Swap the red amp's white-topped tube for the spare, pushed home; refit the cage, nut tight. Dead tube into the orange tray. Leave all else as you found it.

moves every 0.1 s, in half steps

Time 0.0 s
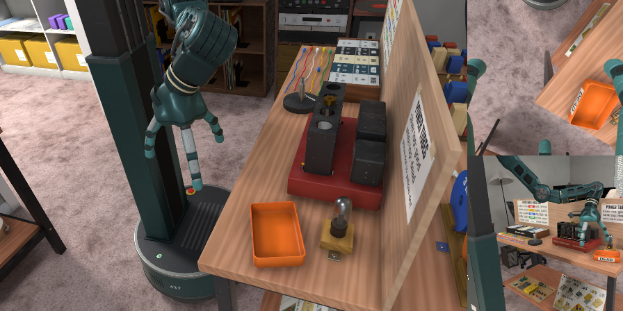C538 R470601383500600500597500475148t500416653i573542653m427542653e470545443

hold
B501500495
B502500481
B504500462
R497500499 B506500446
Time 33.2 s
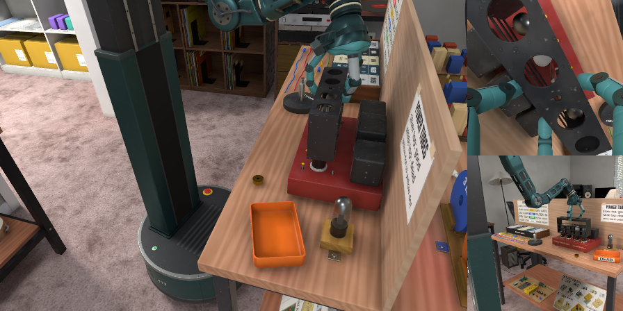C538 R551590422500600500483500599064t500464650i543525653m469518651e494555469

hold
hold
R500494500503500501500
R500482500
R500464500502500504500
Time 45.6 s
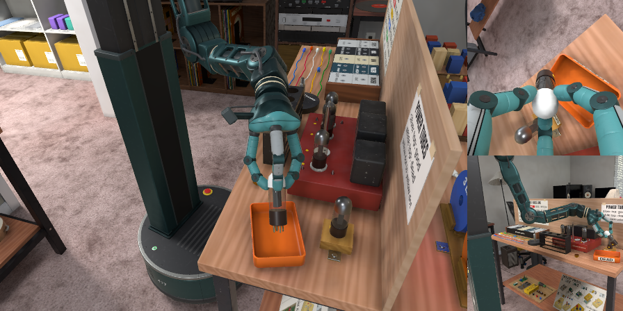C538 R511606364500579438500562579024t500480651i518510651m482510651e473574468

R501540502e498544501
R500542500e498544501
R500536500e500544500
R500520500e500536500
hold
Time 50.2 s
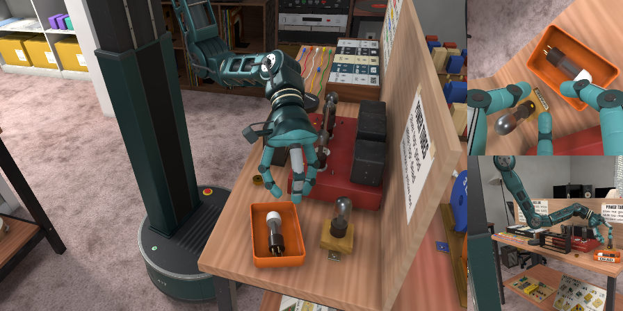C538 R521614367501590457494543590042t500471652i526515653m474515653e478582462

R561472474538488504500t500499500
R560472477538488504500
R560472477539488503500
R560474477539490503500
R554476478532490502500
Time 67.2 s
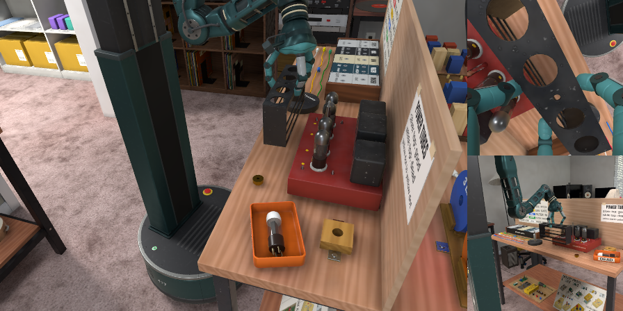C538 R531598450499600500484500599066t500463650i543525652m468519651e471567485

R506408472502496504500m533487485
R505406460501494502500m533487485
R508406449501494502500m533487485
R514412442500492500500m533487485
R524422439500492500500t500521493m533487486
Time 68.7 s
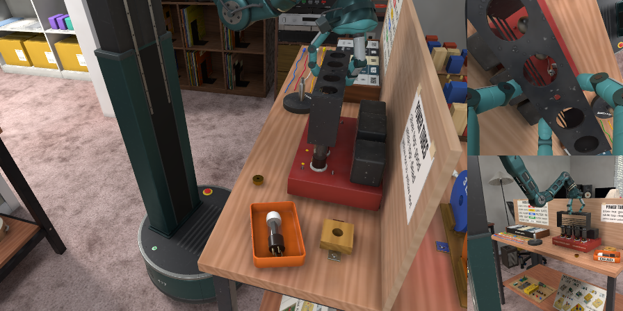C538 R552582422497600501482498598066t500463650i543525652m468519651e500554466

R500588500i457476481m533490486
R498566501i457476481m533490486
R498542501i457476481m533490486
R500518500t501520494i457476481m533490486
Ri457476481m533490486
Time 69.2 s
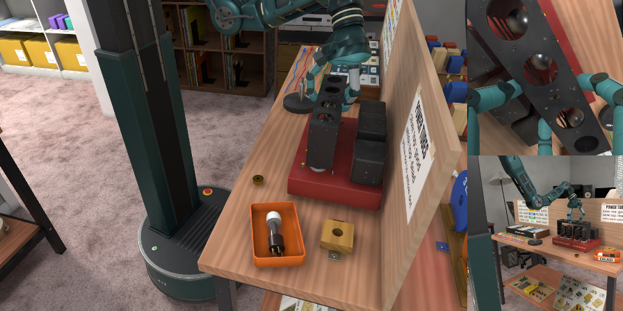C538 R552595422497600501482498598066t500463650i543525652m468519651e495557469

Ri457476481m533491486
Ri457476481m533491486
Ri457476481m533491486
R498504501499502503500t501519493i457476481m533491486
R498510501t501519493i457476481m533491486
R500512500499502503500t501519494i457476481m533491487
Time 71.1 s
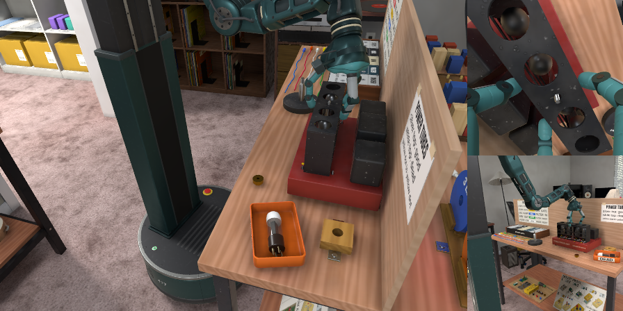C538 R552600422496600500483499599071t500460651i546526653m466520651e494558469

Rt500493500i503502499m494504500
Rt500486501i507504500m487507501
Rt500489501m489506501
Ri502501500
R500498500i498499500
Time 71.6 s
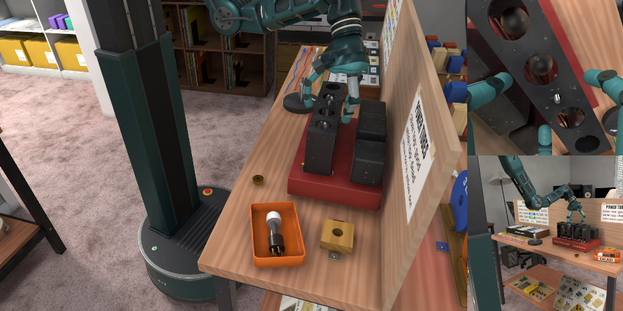C538 R552600422496600500483499599094t500448652i552530653m454526652e494558469

R500484500i496498499
R500470500i496498500
R500464500i496498500
R500468500
R500480500
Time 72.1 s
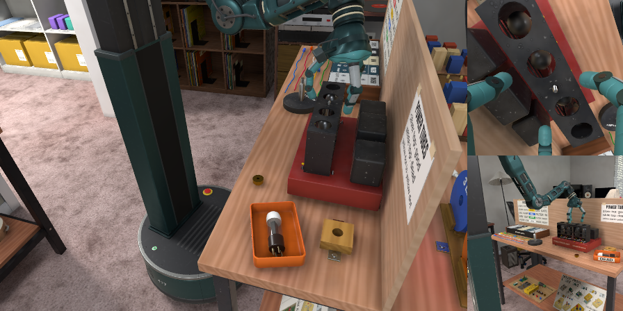C538 R552593422496600500483499599090t500447652i547527652m454527652e496557469

R500492500
hold
hold
R495490498t500506500i495497500m505497500
R484480495500498500500t500511500i490494500m510494500
R454486485499496498500t500512500i490494500m511494500
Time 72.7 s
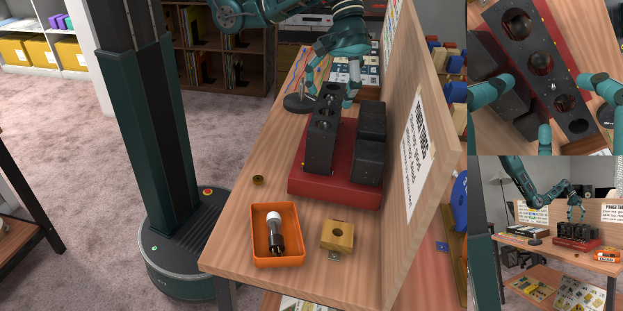C538 R550590421496600500483499599080t500453652i542524652m458524652e496557468

R424498477499492498500t500512500i490494500m510494500
R404506472501490497500t500511500i490494500m510494500
R397506468501488497500t500511500i490494500m510494500
R396508466499488498500t500503499i496498499m504498499
R399512467500490500500t500513496i483490494m516491494
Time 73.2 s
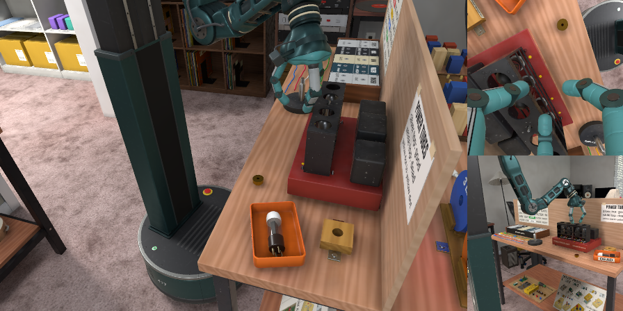C538 R527591414499600500474500597047t500469652i528516652m472516652e479563470

R404526469500490500500t500502500i497498500m503498500
R410542471499490498500t500506499i491495498m508495498
R427566478499492498500t500516494i481489490m519489491
R447586484500494500500t500497502i504502502m497502502
R471600492
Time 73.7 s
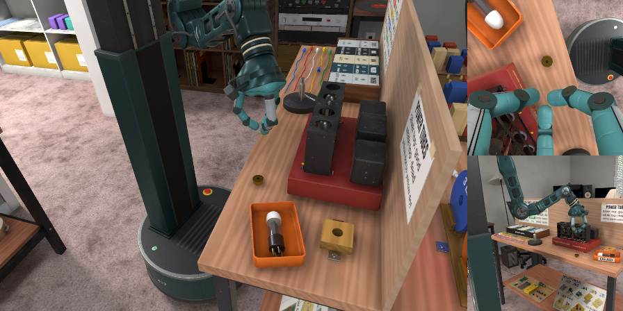C538 R506605407500600500467500594012t500483648i511506646m489507646e466567476

R489604496
R500602500
R500592500499500498500t500499500
R500568500
R500544500
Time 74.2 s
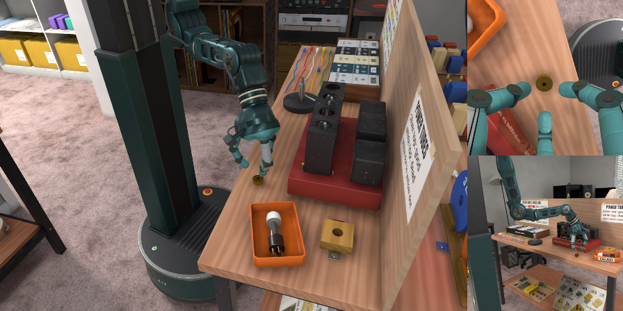C538 R505629407500600501466499594039t500472653i524514653m476514652e464567479

R500520500
hold
hold
hold
R500508500
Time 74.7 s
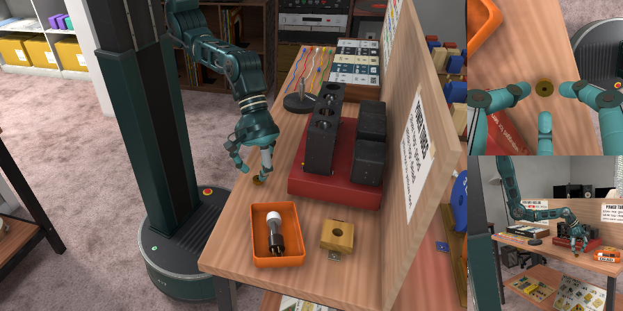C538 R505631407500600500466500594040t500472653i524514653m476514652e464567479

R500516500
R502526499
R502530499
R500528500
R500520500
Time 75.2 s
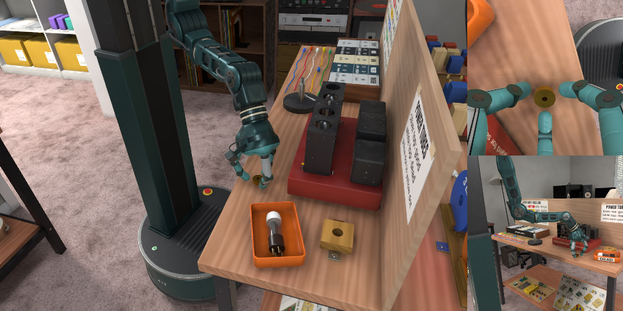C538 R505638407500600500466500594040t500471653i524514653m476514652e465567478

R500510500
hold
R500500500
hold
Rt500503500i497498500m502499500
R500500500500502500500t500505500i495497500m504498500
Rt500505500
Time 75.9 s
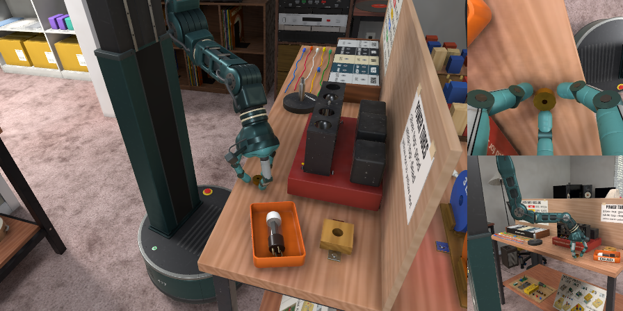C538 R505639407500600500467500594033t500475653i521512653m478513652e465567478

Rt500505500i495497500m504498500
Rt500505500i495497500m504498500
Rt500505500i495497500m504498500
Rt500505500i495497500m504498500
Rt500503499i496497498m503498499
R500498500t500509495i488493493m511494494
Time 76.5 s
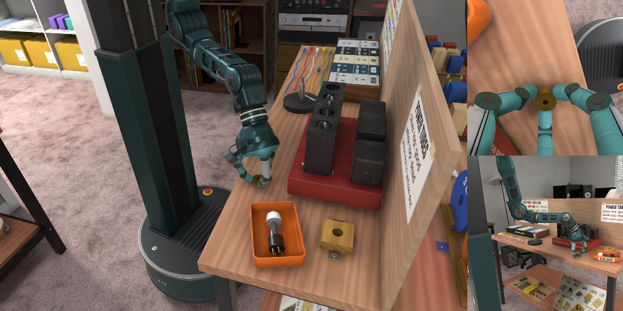C538 R505639407500600500467500594024t500480653i517510654m482511653e465567478

R500488500500498500500t500514493i482490489m517490490
R500470500t500515492i480489488m519489489
R500442500m518490490
R500418500
R500400500
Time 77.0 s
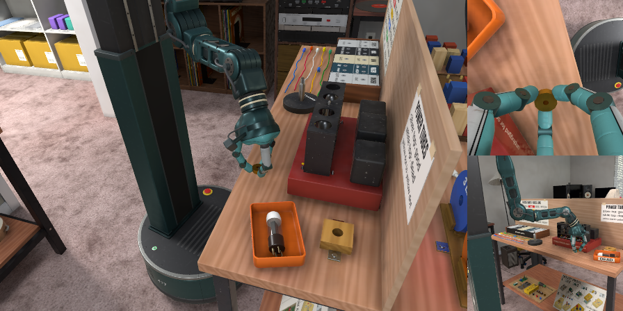C538 R505628406500600500466500594021t500482652i516509653m483510652e464567479

R503394501
R511394504501498502500
R522396509501494502500
R544406516500490500500
R565422524500486500500
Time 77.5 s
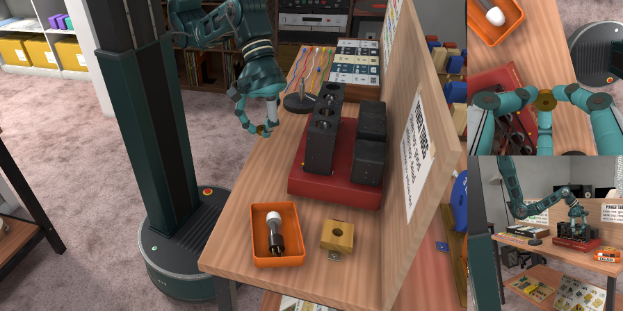C538 R509601408500600499463501593021t500482652i516509653m483510652e467567476

R584444530501482502500
R596462535503478501500
R599474538502476499500
R599482538502476499500
R594484536500478500500
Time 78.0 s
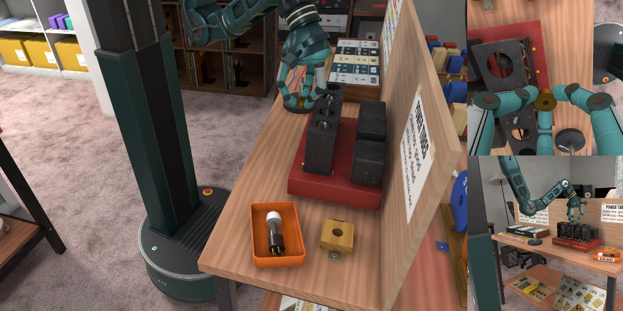C538 R533591418499600500446500584021t500482652i516509653m483510652e479563471

R587484533500480500500
R565488524499486498500
R540492514501492497500t500512495i482490490m516492492
R517496507502496499500t500509496i486492492m512494494
Ri485492492m512494494
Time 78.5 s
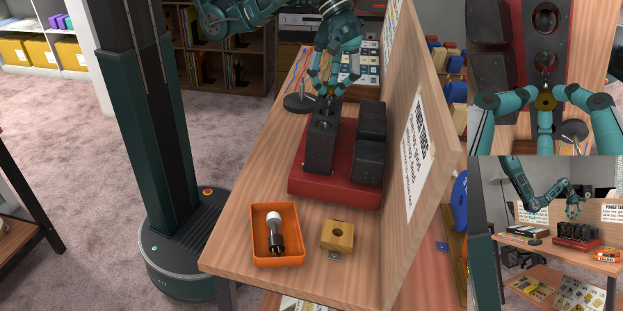C538 R548588423499600500436500577021t500481652i516509653m483510652e488560469

Rm512494494
R499500498499500498500m512494494
R500500500
hold
R500502500
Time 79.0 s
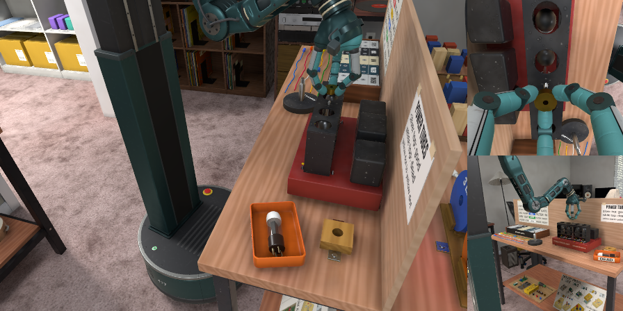C538 R548588423500600500436500577021t500481652i516509653m483510652e488561469

R500508500
R497516499
R497520499500506500500
R499518498500514500500
R502514499500524500500
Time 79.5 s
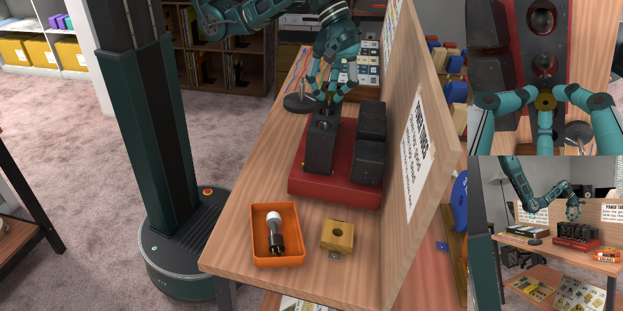C538 R548593423500600500442500581021t500481652i516509653m483510652e487561470

R503510501500530500500
R501508502500530500500m512494494
R500506500500526500500m512494494
R500504500500516500500m512494494
Rm512494494
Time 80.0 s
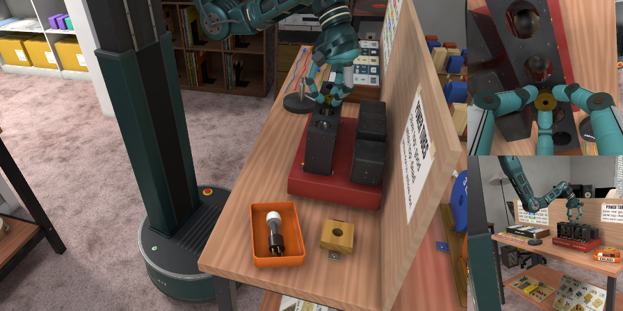C538 R548594423500600500460500592021t500481652i516509653m483510652e488561471

Rt500510496i484491491m513494494
Rm513494494
Rm513494494
Rm513494493
Rt500511495m514494493
Rm514494493
Rt500512495i482490490m515493493
Rt500512494i482490489m515493492
Rm515493492
Rt500513494i481489489m516492492
R503500501t500514494i480488488m518492491
Rm518492491
R501502502500514500500m518492491
R501502502500536500500m517492491
R503502501500558500500t500514493m518492491
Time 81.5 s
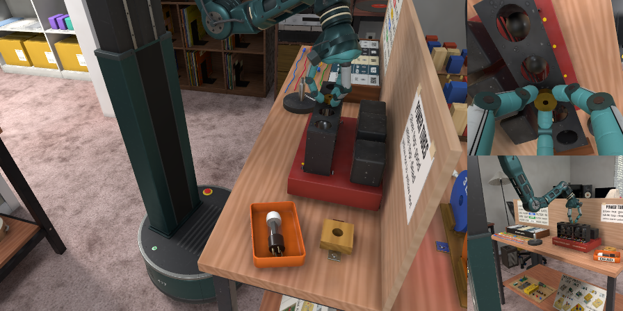C538 R548595423500600500475500597021t500482652i516509652m483510652e489560471

R503502501500574500500m517492491
R501502502500584500500m517492491
R503502501500586500500m517492491
R503502501500580500500m517492491
R503500501500572500500m517492491
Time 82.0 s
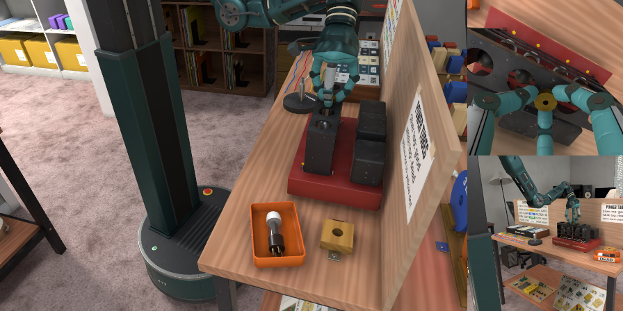C538 R548595423500600499545500590021t500482652i516509652m484509652e498555468

R503500501501552502500m517492491
R503502501501526502500m517492491
Rm517492491
Rm517493491
Rm517493491
R503502501500498500500t500507497i489494495m509496496
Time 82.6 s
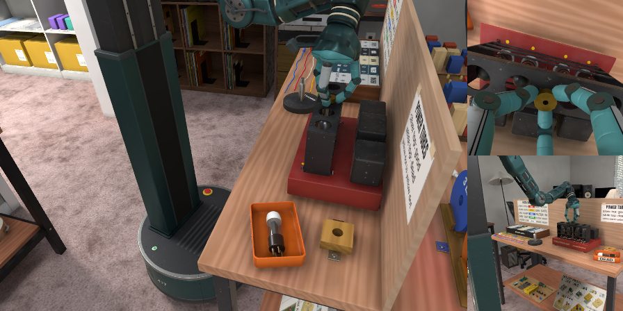C538 R548595423499600500559501580021t500481652i516509652m484510651e502553466

R503502501500496500500t500499500i499500500m501500500
R503502501500494500500i501500500m499500500
R503502501500492500500t500499500i501501500m499501500
R501502502500476500500t500499500i501501500m498501500
R500502500502452499500t500498500i502501500m497501500
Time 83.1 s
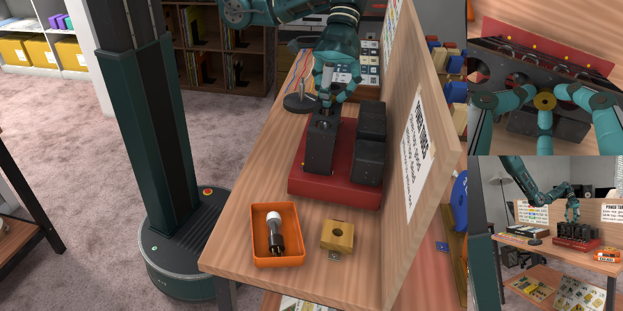C538 R548595423500600500548501588026t500478653i519511653m481511652e501554467

R500502500502428499500t500493499i507504499m494504500
R498500501500410500500t500493499i506503499
R498498501500400500500t500495500i504502500
R497498499500396500500
R499500498499404498500
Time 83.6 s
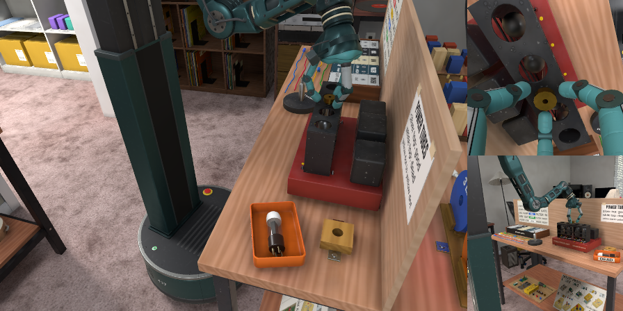C538 R548595423499600500467500594040t500471652i524514653m476514652e490560471

R499500498499416498500
R493500508500440500500m500500501
R478498524500470500500
R471496519
R472498489
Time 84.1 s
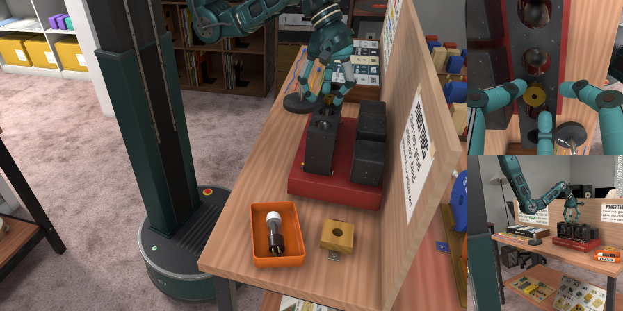C538 R545594425501600499436501576044t500465654i524514653m476514653e483563473

R485502465t500507499
R507502456t500508499
R531500467t500502500
R548498485m502499499
R548500507m507496498
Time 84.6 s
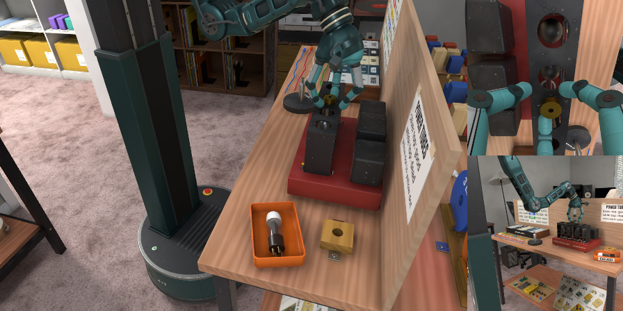C538 R550594419500600500436500577041t500473653i524514653m473516653e487560468

R537502529t500499500m506496498
R511502544m502499500
R487500551
R470500544i492496498m499501500
R458502519i492495498
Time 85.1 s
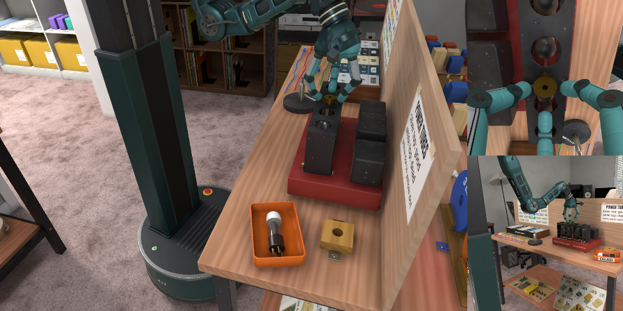C538 R548594428500600500436500577040t500471653i525514653m476514653e486562472

R459502489i498499499
R464504462t500503499
R477504453t500507498i501501500
R502502454t500507498
R530498470t500502499
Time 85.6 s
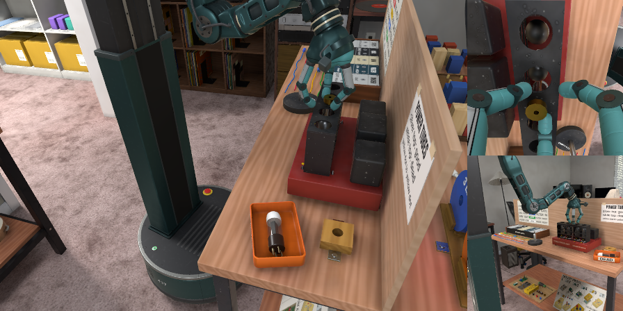C538 R544594420500600501436499577043t500473652i524514652m470517654e484562470

R550498489t500499500
R551500508m507496498
R536502527m506497499
R511500539m502499500
R486500549
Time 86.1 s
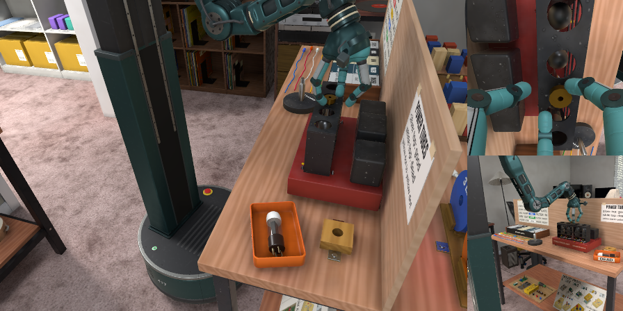C538 R552594423499600500436500577045t500472652i531518654m476514652e489560469

R468500545i492496498
R459502520i492495498
R459502489i498499500
R464504464
R476504452t500507499
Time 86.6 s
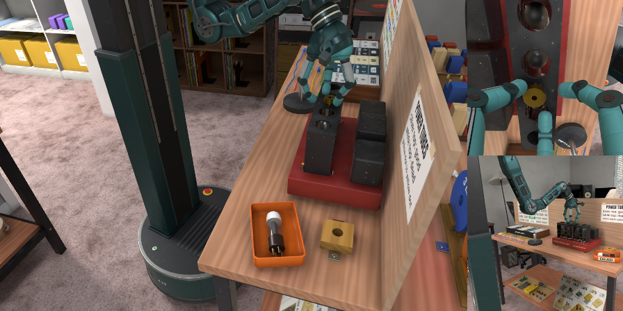C538 R545594425500600499436501577043t500466653i524514652m476514652e482563472

R501502453t500508499
R529498468t500502500
R550498489m503498499
R553502507m508495498
R538502528t500499500m507496498
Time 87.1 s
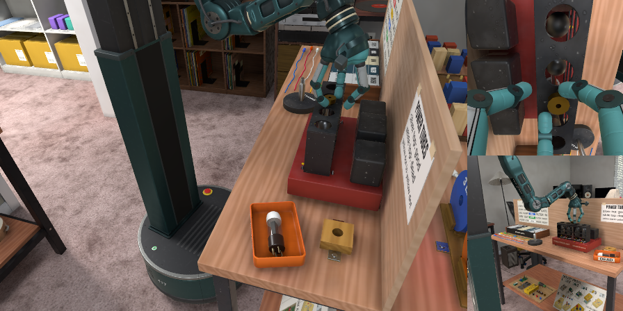C538 R551594420500600500436500577040t500473653i524514652m474515653e489560468

R511500539m502499499
R485500550
R468500543i492495498m499501500
R459500520i493496498
R462502490i498499500
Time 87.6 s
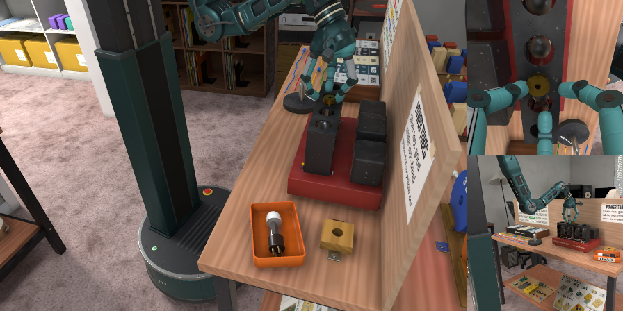C538 R547594428501600499436501577042t500467654i524514652m476514652e484563473

R466504463
R476504452t500507498i501501500
R499502453t500507498
R529498468t500502500
R550498489t500499500
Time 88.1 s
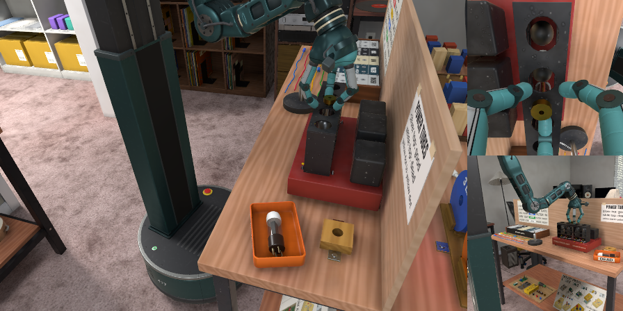C538 R547594419500600501436499577044t500473652i524514652m469518654e485561469

R553500507m508496498
R538502528t500499500m507496499
R511502539m502499500
R485500550
R468500545i492495498m499501500
